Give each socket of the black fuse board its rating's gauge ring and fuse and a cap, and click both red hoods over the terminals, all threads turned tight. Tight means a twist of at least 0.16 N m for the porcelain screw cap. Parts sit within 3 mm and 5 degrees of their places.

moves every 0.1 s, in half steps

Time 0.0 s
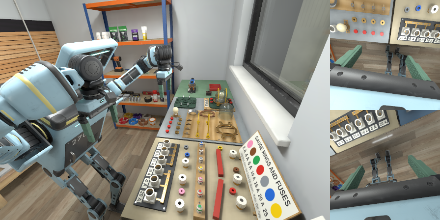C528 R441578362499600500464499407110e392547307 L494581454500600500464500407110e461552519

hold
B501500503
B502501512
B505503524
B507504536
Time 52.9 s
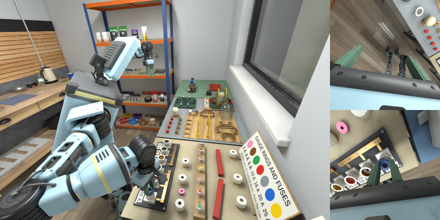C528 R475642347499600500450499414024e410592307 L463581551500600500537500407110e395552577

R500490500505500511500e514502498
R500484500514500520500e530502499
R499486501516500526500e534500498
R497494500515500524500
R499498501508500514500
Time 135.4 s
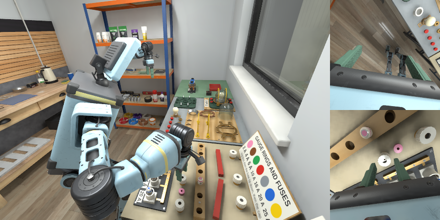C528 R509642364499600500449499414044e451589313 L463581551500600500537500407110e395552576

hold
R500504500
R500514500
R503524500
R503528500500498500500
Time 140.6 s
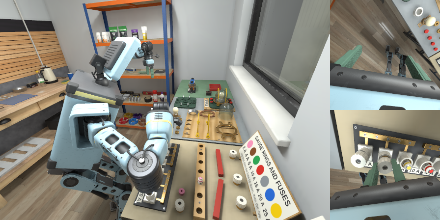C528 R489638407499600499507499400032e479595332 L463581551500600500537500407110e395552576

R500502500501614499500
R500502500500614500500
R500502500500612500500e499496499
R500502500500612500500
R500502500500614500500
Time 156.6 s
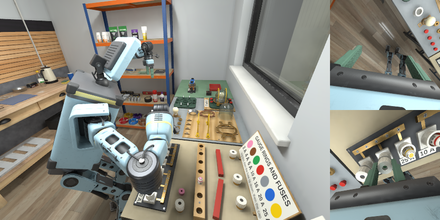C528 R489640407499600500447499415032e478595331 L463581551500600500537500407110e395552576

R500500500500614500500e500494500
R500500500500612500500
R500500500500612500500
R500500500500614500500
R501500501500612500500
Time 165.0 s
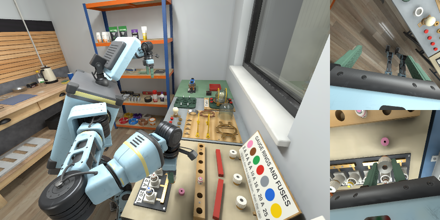C528 R497635356500600499490500401033e437588308 L463581551500600500537500407110e394552576

R469472592500434503500
R470470594501434501500
R469472595501434501500
R469474592500434500500
R472486584500442500500
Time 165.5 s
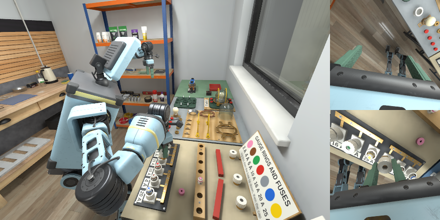C528 R488627383500600499555499416033e454589314 L463581551500600500537500407110e395552576

R475500573501452501500
R484514548501470501500
R492522524500486500500
R497516506500496500500
R499506501
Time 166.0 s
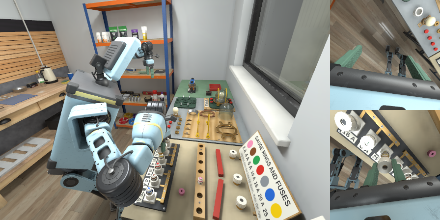C528 R485630392500600499570500429033e464590320 L463581551500600500537500407110e395552576

hold
hold
R501510499500496500500
R501520499501492501500
R500524500501492501500
R500526500500494500500
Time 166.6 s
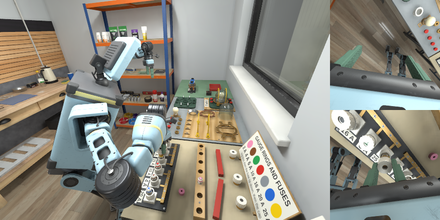C528 R485633392499600500573501432033e463591319 L463581551500600500537500407110e394552576

R500522500499494499500
R500516500500492500500
R500512500
R500510500500504500500
R500504500500544500500
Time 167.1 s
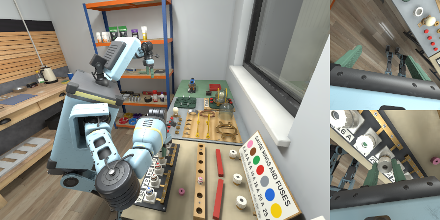C528 R485638392499600500575500434033e463591319 L463581551500600500537500407110e394552576

R500502500500588500500
R501502501500610500500
R501502501500612500500
R501502501500612500500
R501502501500614500500
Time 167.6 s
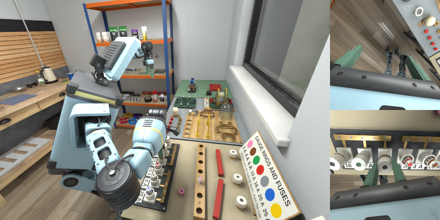C528 R485638392499600500502500400033e463592319 L463581551500600500537500407110e395552576

R501502501500614500500
R500502500500612500500
R500502500500612500500e500494500
R500502500500614500500
R500502500500614500500
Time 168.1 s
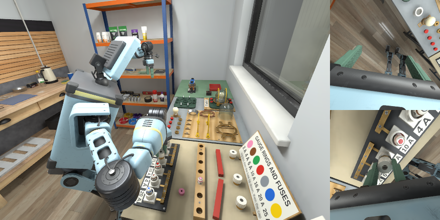C528 R485638392499600500409500458033e463591319 L463581551500600500537500407110e394551576

R500502500500612500500
R500502500500612500500
R500502500500612500500
R500502500500614500500
R500502500500614500500
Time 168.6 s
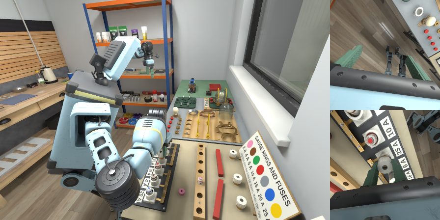C528 R485638392500600500418500557033e463592319 L463581551500600500537500407110e394551577

R500502500500614500500
R500502500500612500500
R500502500500612500500
R500502500500612500500
R500502500500612500500e499492499 Le499500499
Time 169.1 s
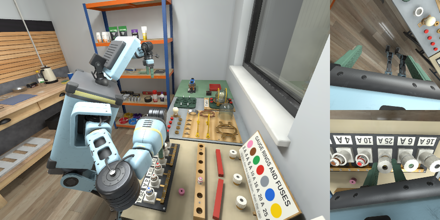C528 R485638392500600500508500600033e463592319 L463581551500600500537500407110e394551577

R500502500500614500500
R499502501500620500500
R499502501500618500500
R499502501500612500500
R499502501500604500500
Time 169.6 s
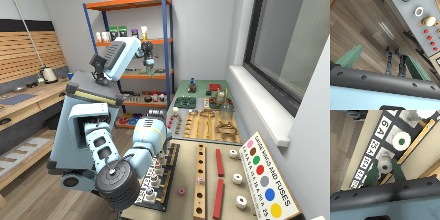C528 R485639392499600499590501543033e463591319 L463581551500600500537500407110e394551576

R501500501501566499500
R501500501501526499500
hold
hold
R500500503500452500510
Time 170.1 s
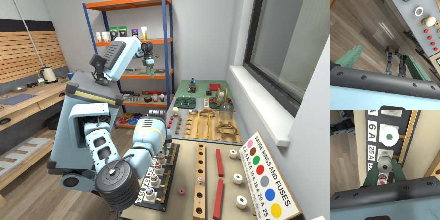C528 R485639392499600500599501514033e463591319 L463581551500600500537500407110e394551576

R500500503500406500509
R501500501501388499500
R500500500501386499500
R499500499500388500500
R499500499500388500500
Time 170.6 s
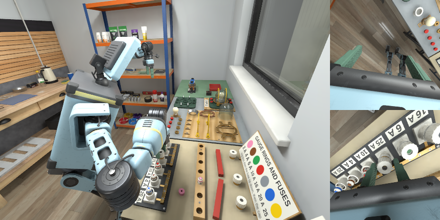C528 R485639392499600500545500589042e463592319 L463581551500600500537500407110e394551576

R500500500500386500500
R500500500500386500500
R500500500500388500500
R500500500500388500500e500494500 Le501500499
R500500500500388500500
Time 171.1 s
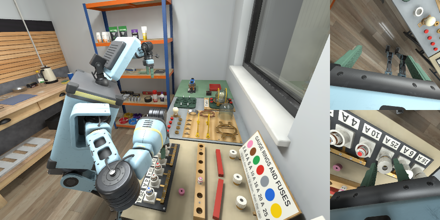C528 R485639392499600500446500584042e463591319 L463581551500600500537500407110e394551576

R500500500501386499500
R500502500500386500500
R501500499500388500500
R500500500500388500500
R500500500500388500500
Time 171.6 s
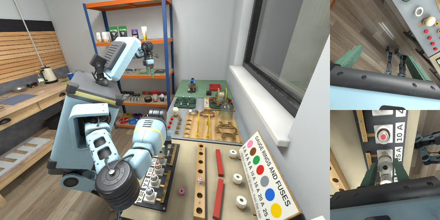C528 R485639392499600500400499505042e463591319 L463581551500600500537500407110e394551576

R500500500500388500500
R500500500500388500500
R500500500500386500500
R500500500500386500500
R500500500500388500500
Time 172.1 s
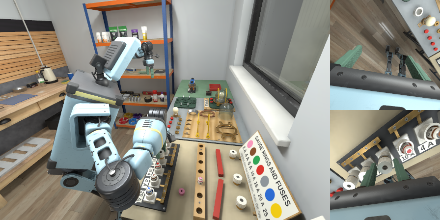C528 R485639392499600500446499416042e463592319 L463581551500600500537500407110e394551576

R500500500500388500500e501496499
R500500500500388500500 Le503506503
R500500500500402500460
R500500500500480500460
R500500500500564500463
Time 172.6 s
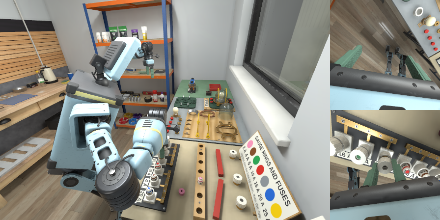C528 R485639392499600500534500406033e463592319 L463581551500600500537500407110e395552577

R500500500500604500500
R500500500500612500500
R500500500500614500500
R500500500500614500500
R500500500500612500500
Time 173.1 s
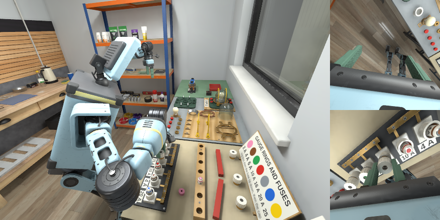C528 R485639392499600500434499425032e463592319 L463581551500600500537500407110e395552577

R500500500500612500500e501494499
R500500500500614500500
R500500500500614500500
R500500500500614500500
R500500500500612500500
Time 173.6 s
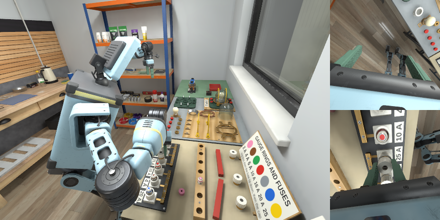C528 R485639392499600500402499519032e463591319 L463581551500600500537500407110e395552577

R500500500500612500500
R500500500500614500500
R500500500500614500500
R500500500500612500500
R500500500500612500500
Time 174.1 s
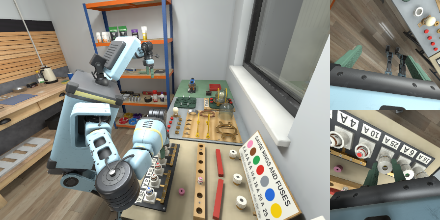C528 R485639392500600500467500594032e463592319 L463581551500600500537500407110e395552577

R500500500500614500500
R500500500500614500500
R500500500500612500500e500492500 Le499500499
R500500500500612500500
R500500500500620500500
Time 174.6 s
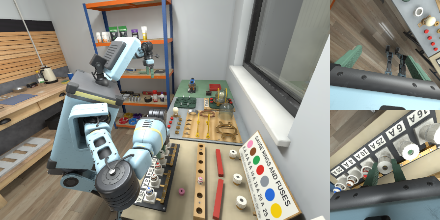C528 R485639392499600500554501584032e463591319 L463581551500600500537500407110e395552576

R500500500500618500500
R500500500500606500500
R500498500500566500500
R500498500500524500500
hold
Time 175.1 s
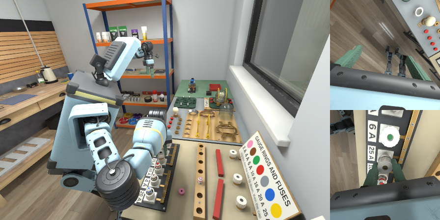C528 R485639392499600500599501515032e463591319 L463581551500600500537500407110e395552576

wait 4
R500496500
hold
hold
R500496500500454500510
R500496500500408500500
R500498500500390500500
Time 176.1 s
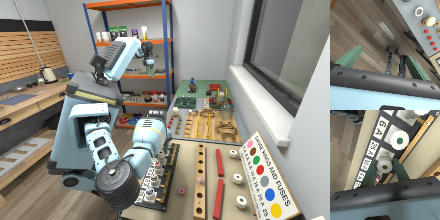C528 R485639392499600500584501554042e463591319 L463581551500600500537500407110e395552576

R500500500500388500500
R500500500500386500500
R500500500500386500500
R500502500500388500500
R500500500500388500500
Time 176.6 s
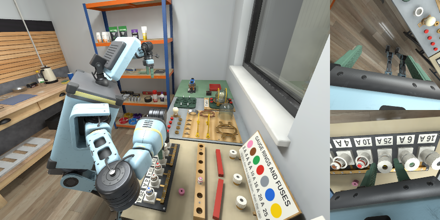C528 R485639392499600500505500600042e463592319 L463581551500600500537500407110e395552576

R500500500500388500500
R500500500500386500500
R500500500500386500500e499494499
R500500500500388500500
R500500500500388500500
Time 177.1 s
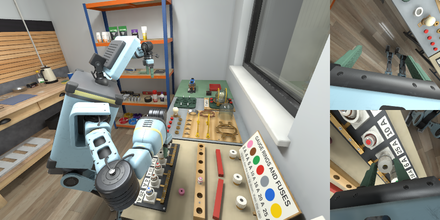C528 R485639392499600500411500545042e463591319 L463581551500600500537500407110e394551577

R500502500500386500500
R500500500500388500500
R500500500500388500500
R500500500500386500500
R500500500500388500500
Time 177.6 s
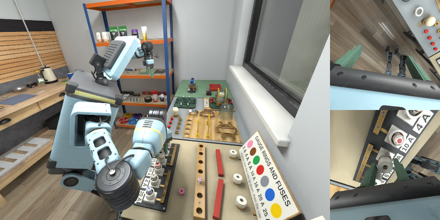C528 R485639392500600500416500445042e463592319 L463581551500600500537500407110e394551577

R500500500500388500500
R500500500500388500500
R500500500500386500500
R500500500500388500500
R500500500500388500500
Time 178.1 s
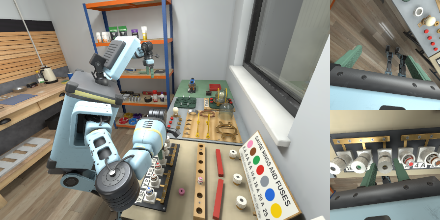C528 R485639392500600500495500400042e463592319 L463581551500600500537500407110e394551577

R500500500500402500460e503496500
R500500500500480500460
R500498500500564500460
R499500499500604500500
R500502500500612500500
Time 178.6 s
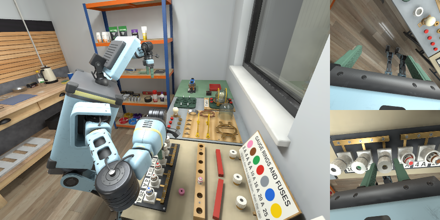C528 R485639392500600500481500402035e462592319 L463581551500600500537500407110e394551577

R500500500500614500500
R500500500500614500467
R500500500500612500500
R500500500500612500500
R500500500500612500500e499494499 Le499500499
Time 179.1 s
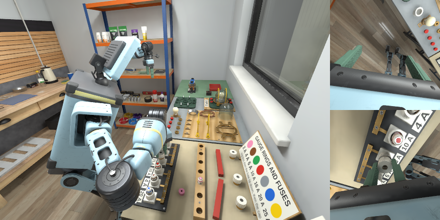C528 R485639392500600500406499467032e463592319 L463581551500600500537500407110e394551577

R500500500500614500500
R500500500500616500500
R500500500500614500500
R500500500500612500500
R500500500500612500500
